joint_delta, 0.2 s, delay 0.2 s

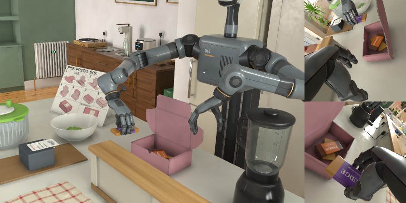R joints 59 47 -55 80 103 -66 -55, 623 -107 1056, 1 2 -100, 2 100 2, 49, tips 17 13 124, 27 79 125, 6 77 125, -15 77 121. L joints 23 74 -16 121 88 -74 -13, 510 260 1151, -7 11 -99, -57 81 13, 71, tips 17 -3 123, 28 -90 125, 6 -90 125, -16 -90 121. Torso joints 814. Base. Camera 1497 1009 1644, -65 -70 -31, -74 67 4

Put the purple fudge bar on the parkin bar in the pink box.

R531447485467536411372485t500514498i500496499m500491498r500499499 L500500500500500500500499t500500500i500500500m500499500r500500500 B500500500
